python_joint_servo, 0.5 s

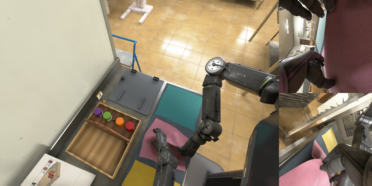R joints 65 33 -114 134 11 -51 22, 294 20 62, 42 4 -91, -10 100 0, 0, tips 11 29 106, 14 41 105, 3 40 107, -10 38 102, -23 40 92. L joints 51 40 -94 112 8 -35 8, 446 26 21, 58 1 -82, -9 99 -5, 49, tips 13 -8 105, 18 -70 105, 3 -71 105, -11 -71 102, -23 -73 92. Torso joints 843. Base. Camera 391 239 857, 29 -44 -85, -86 -51 -3
right.servo_j([1.143, 0.583, -1.998, 2.338, 0.193, -0.891, 0.375])
right.gripper.move(0.000)
right.move_thumb(0.011, 0.029, 0.106)
right.move_index(0.014, 0.041, 0.105)
right.move_middle(0.003, 0.040, 0.107)
right.move_ring(-0.010, 0.038, 0.102)
right.move_little(-0.023, 0.040, 0.092)
left.servo_j([0.883, 0.706, -1.645, 1.950, 0.140, -0.609, 0.141])
left.gripper.move(0.049)
left.move_thumb(0.013, -0.008, 0.105)
left.move_index(0.018, -0.070, 0.105)
left.move_middle(0.003, -0.071, 0.105)
left.move_ring(-0.011, -0.071, 0.102)
left.move_little(-0.023, -0.073, 0.092)
torso.move(0.843)
base.move(0.000, 0.000, 0.000)

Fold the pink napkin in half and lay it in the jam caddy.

right.move_thumb(0.014, 0.052, 0.097)
right.move_index(0.017, 0.029, 0.100)
right.move_middle(0.004, 0.033, 0.103)
left.servo_j([0.873, 0.706, -1.648, 1.970, 0.128, -0.639, 0.140])
